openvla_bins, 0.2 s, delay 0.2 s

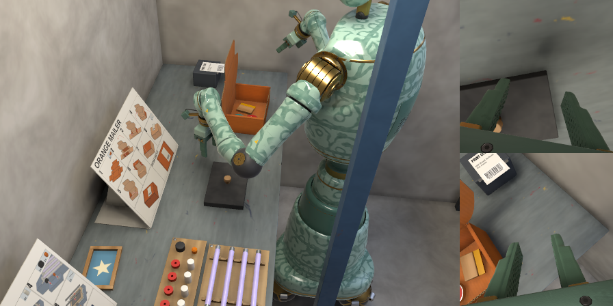R 224 -451 1916, -52 31 80, 60 -53 60, 34. L -73 -17 1620, 1 75 66, 53 -56 63, 60. Base. Camera 1968, 1 -74 -67

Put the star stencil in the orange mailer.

128 128 128 128 128 128 79 110 145 94 130 122 125 125 128 128 128
